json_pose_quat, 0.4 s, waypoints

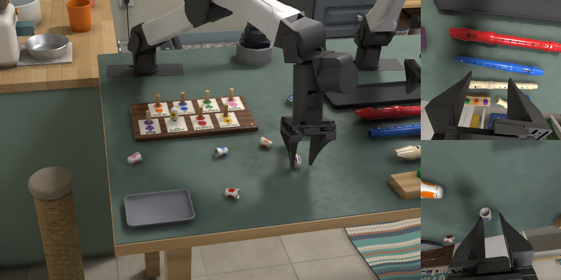R 506 9 18, 40 -1 -91, 3 100 0, 35. L 396 295 112, -2 -4 -100, 1 100 -4, 75. Camera 1392 -286 678, -82 10 -56, 10 99 3
{"right": {"position": [0.506, 0.009, 0.018], "rotation": [0.207, 0.014, 0.978, -0.001], "gripper": 0.035}, "left": {"position": [0.396, 0.295, 0.112], "rotation": [0.011, -0.007, -1.000, 0.022], "gripper": 0.075}}

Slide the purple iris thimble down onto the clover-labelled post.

{"right": {"position": [0.503, 0.005, 0.014], "rotation": [0.204, 0.014, 0.979, -0.002]}}
